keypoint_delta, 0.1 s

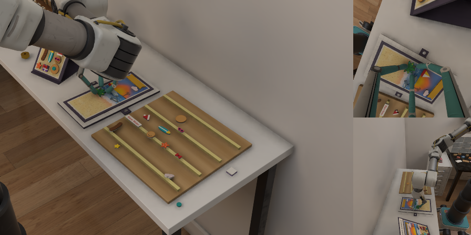R -225 900 1196, 0 100 -1, 78 1 62, 30, tips 0 -21 199, 19 11 199, -19 11 199. Base. Camera 925, 0 65 76, 100 0 0

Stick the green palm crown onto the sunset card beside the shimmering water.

R500499500497500498504500504t500499500i500500500m499501500 B500500500
